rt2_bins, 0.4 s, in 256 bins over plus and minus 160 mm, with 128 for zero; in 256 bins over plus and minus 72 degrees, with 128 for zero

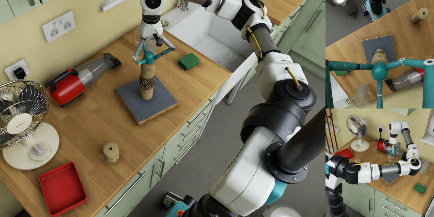R 518 -233 245, 0 0 -100, 86 52 0, 35, tips 0 -24 166, 21 12 167, -21 12 167. Camera 82 339 995, 28 -48 -83, -78 -61 9

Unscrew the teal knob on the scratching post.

0 128 127 129 128 128 56 198 128 120 131 136 133 132 119 133 133
